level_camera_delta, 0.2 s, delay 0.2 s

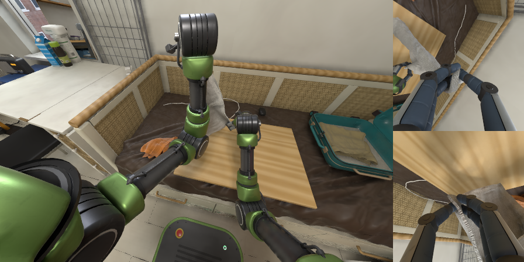R 191 520 517, -24 80 55, -76 19 -62, 0, tips 0 -6 146, 12 5 147, -12 6 147. L -5 192 538, 5 74 68, -26 -64 72, 0, tips 0 4 145, 12 -4 147, -12 -5 147. Base. Head 14 48. Camera 719, 0 74 67, 100 0 0

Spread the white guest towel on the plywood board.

R544478476500503489500t500530480i500478487m500474485 L490518493495501500500t500470480i500524486m500523487 B500500500 E499500
